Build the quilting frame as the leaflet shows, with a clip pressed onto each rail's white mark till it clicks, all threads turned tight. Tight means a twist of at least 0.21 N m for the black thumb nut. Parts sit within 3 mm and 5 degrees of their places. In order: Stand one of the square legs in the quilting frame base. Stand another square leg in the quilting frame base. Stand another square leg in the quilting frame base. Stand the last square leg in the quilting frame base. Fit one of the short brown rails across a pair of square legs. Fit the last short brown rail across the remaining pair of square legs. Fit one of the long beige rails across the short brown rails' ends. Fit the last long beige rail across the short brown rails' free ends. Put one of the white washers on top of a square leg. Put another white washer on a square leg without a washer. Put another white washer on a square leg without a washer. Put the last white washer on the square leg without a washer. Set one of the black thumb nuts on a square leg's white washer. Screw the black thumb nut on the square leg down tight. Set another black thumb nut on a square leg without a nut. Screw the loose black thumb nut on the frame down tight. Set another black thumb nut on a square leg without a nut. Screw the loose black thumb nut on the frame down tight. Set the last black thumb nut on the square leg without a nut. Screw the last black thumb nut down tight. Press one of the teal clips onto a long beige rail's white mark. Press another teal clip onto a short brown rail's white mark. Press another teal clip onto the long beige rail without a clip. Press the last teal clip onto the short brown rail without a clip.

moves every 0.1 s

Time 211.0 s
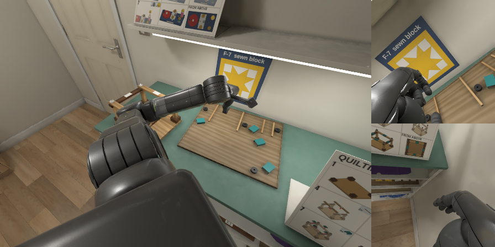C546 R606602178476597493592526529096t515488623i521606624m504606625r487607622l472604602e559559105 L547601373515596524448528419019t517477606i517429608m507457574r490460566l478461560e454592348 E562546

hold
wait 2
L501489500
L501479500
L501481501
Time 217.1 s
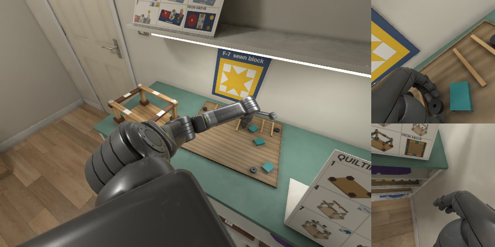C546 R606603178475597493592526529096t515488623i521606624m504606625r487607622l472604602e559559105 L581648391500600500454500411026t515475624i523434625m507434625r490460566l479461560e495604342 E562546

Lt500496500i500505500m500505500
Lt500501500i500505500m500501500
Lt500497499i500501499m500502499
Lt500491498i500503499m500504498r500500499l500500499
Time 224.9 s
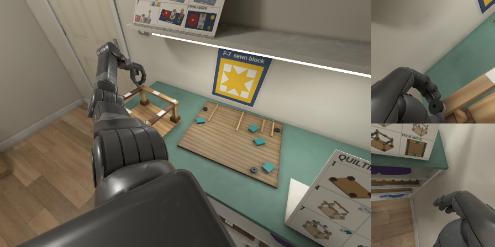C546 R607602178476597492592526529096t515488623i521606624m504606625r487607622l472604602e560559105 L437611439502600505442505418023t516474624i524437625m507435625r490457556l478458551e436577346 E562546

L500498498505471497500t500501500i500498500m500498500
L500497497507461497500t500502500i500498500m500498500
L502497497506455498500t500504500i500496500m500496500
L504498499504451499500t500503500i500497500m500497500
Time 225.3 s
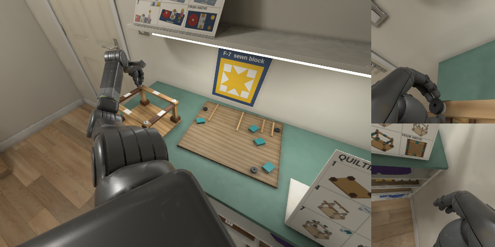C546 R607602178476597492592525529096t515488623i521606624m504606625r487607622l472604602e560559105 L436610438500599512486512402027t516476624i524434625m507433625r490457556l478458551e433591336 E562546

L505499501502448499500t500501500
L504499501501444499500
L503499502500442500500i500498500m500499500r500501502l500501501e521485525
L503498502500441500500r500502503l501502503
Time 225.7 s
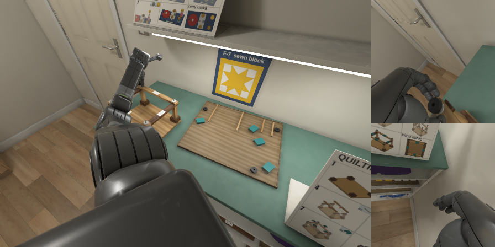C546 R607602178476597492592525529096t515488623i521606624m504606625r487607622l472604602e560559105 L437611439491599511565514425031t516477624i524432625m507430625r490458557l478458551e439592340 E562546

L501497501500448501500
L500497500500462501500
L500497500499474500500r500500502l500500501
L500498500499478500500r500500503l500500502
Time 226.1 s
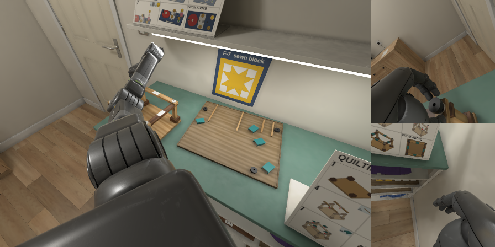C546 R607602178476597492592526529096t515488623i521606624m504606625r487607622l472604602e559559105 L437610439487599505593514467032t516477624i524431625m507430625r490459560l478460554e449582351 E562546

L501498500500479500500r500500504e521477517
L501499500500481500500i499499501r500499503
L501498499500488500500r500500502l500500502e513485509
Lr500500502
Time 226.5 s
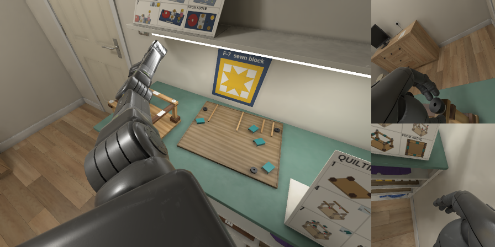C546 R607603178476597492592525529096t515488623i521606624m504606625r487607622l472604602e559559105 L437610439486599502598514488032t516477624i524430626m507430625r490459563l478460556e457574356 E562546

L501498499
Lr500500502l501500502
L501499500500500500500i500502500m500501500r500501502l501501502
L502499500t499495500i500507500m500505500l501501502
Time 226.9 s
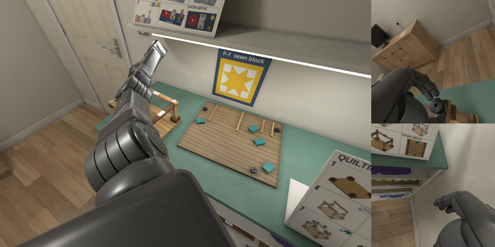C546 R607603178476597492592525529096t515488623i521606624m504606625r487607622l472604602e559559105 L437610439486599502598514488032t516477624i523430626m507430625r490459566l478460558e457574357 E562546

L502499500500501500500
L502499500500503500500i500507500m500506500
L502499500500505500500t500501500i500502499m500506500
L502499499500510500500m500506500
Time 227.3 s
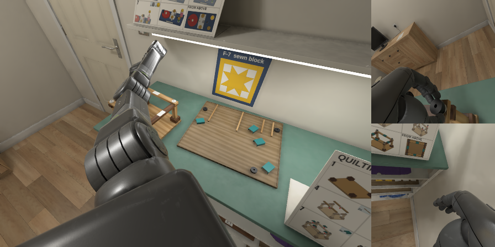C546 R607603178476597492592526529096t515488623i521606624m504606625r487607622l472604602e559559105 L437610439486599502598514483024t515475625i524436626m507437626r490460566l479461559e456574356 E562546

L502499499500517500500t501495499i500504499m499501499r500500499e479517487
L502499499500522500500t501487497i499507498m499502498r500500497l500499498e481526484
L501500499500523500500t501486497l501500497
L501499499500525500500t500486497i499508498m500504498r500500497l501500497
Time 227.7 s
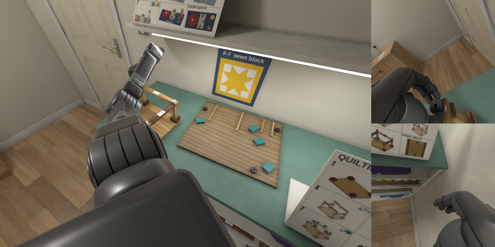C546 R607602178476597492592525529096t515488623i521606624m504606625r487607622l472604602e559559105 L437610439488599506588514455020t516473624i524437625m506437625r490460564l479461557e448582350 E562546

L501499498500535500500m500505498r500500497l501499498
L500500498500546500500i499509498r500500497l501500498
L498499497501552500500i498510497r500500497l500500498
L498499498501554500500t500486496m500506498r500500497l500500498
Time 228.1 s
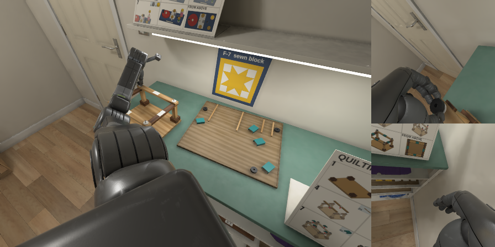C546 R607602178476597493592525529096t515488623i521606624m504606625r487607622l472604602e559559105 L437610439493599511552513416020t516472624i524437626m506437625r490460561l479460555e438592340 E562546

L499499499501553500500i498510497l500500498
L500499500500552500500r500499497l500499498
L500499501500550500500t499485496l500499498
L500499501501550500500
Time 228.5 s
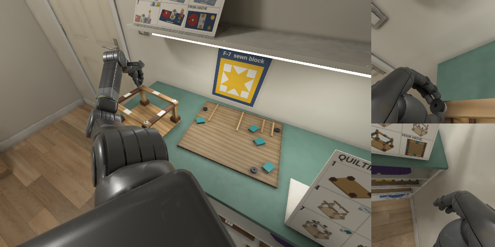C546 R607602178476597492592526529096t515488623i521606624m504606625r487607622l472604602e560559105 L436610439503599513475513404020t515472624i524437626m506437625r490459557l479459552e432591336 E562546

L501499501501541499500
L502498500500529499500r500499499l500499499
L502498500500521500500
L501499500500518500500
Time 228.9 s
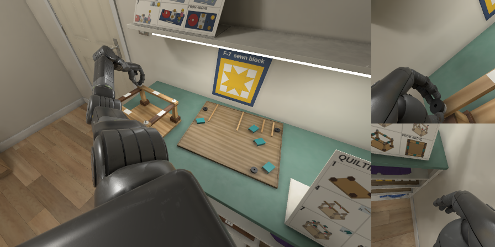C546 R607602178476597492592526529096t515488623i521606624m504606625r487607622l472604602e560559105 L436610439508599511442514420020t514472624i524437626m506437625r490459557l478458551e434581343 E562546

L501499500500518500500r499499499
L501499500500518500500
L501498500500513501500
L501498499500506501500
